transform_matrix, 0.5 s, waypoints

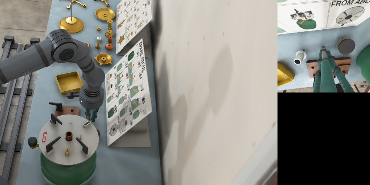R 575 194 30, 0 0 -100, 64 -77 0, 16. Camera 568 -783 1391, 13 64 -76, 99 -3 15
matrix: 0.767 0.642 0.001 0.575 0.642 -0.767 0.003 0.194 0.003 -0.002 -1.000 0.030; gripper: 0.016

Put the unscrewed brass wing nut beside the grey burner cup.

matrix: 0.767 0.642 0.004 0.575 0.642 -0.767 0.005 0.194 0.006 -0.001 -1.000 0.016; gripper: 0.009
